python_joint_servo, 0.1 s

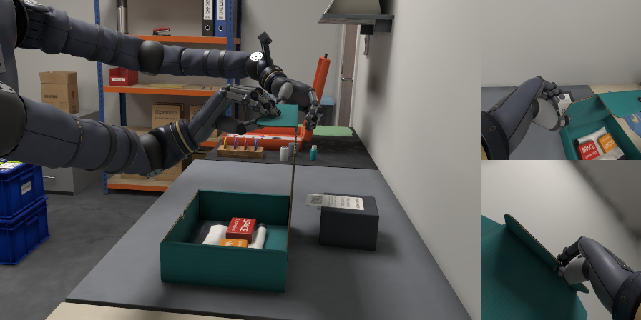R joints 67 24 -100 91 -58 -78 105, 664 -31 267, 99 -1 -13, 13 20 97, 0, tips 17 41 123, 22 54 126, 5 52 125, -12 48 121, -27 48 109. L joints 69 45 -68 64 121 -41 12, 707 213 230, -1 -82 -58, -100 2 0, 35, tips 15 -22 125, 21 -72 125, 4 -72 125, -13 -73 122, -27 -75 109. Torso joints 719. Base. Camera 708 -820 386, -12 96 -24, 99 13 3
right.servo_j([1.174, 0.412, -1.746, 1.593, -1.005, -1.369, 1.829])
right.gripper.move(0.000)
right.move_thumb(0.017, 0.041, 0.123)
right.move_index(0.022, 0.054, 0.126)
right.move_middle(0.005, 0.052, 0.125)
right.move_ring(-0.012, 0.048, 0.121)
right.move_little(-0.027, 0.048, 0.109)
left.servo_j([1.210, 0.792, -1.195, 1.109, 2.111, -0.718, 0.208])
left.gripper.move(0.035)
left.move_thumb(0.015, -0.022, 0.125)
left.move_index(0.021, -0.072, 0.125)
left.move_middle(0.004, -0.072, 0.125)
left.move_ring(-0.013, -0.073, 0.122)
left.move_little(-0.027, -0.075, 0.109)
torso.move(0.719)
base.move(0.000, 0.000, 0.000)

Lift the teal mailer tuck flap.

right.servo_j([1.178, 0.421, -1.737, 1.620, -0.961, -1.351, 1.800])
right.move_thumb(0.020, 0.076, 0.102)
right.move_index(0.019, 0.031, 0.114)
right.move_middle(0.005, 0.042, 0.120)
right.move_ring(-0.012, 0.043, 0.119)
left.servo_j([1.209, 0.787, -1.193, 1.100, 2.113, -0.721, 0.202])
left.move_index(0.021, -0.072, 0.126)
left.move_ring(-0.013, -0.074, 0.122)
